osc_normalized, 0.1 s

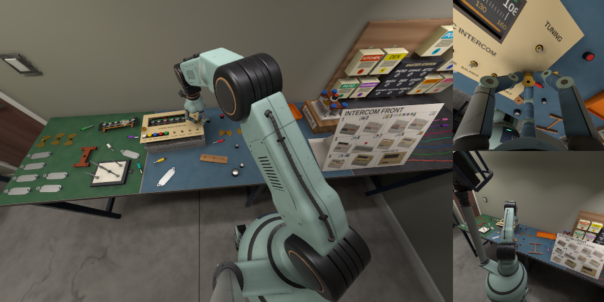R 556 297 132, -1 0 -100, 26 -97 0, 18, tips 0 -17 146, 15 8 146, -15 9 146. Base. Head -5 60. Camera 35 204 713, 50 -4 -87, -9 -100 0

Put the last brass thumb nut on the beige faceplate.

[0.002, 0.005, 0.000, -0.010, -0.012, -0.349, 0.96, 0.000, 0.000, 0.000, 0.000, 0.000, 0.000, 0.000, 0.000, 0.000, 0.000, 0.000, 0.000, 0.000, 0.000]
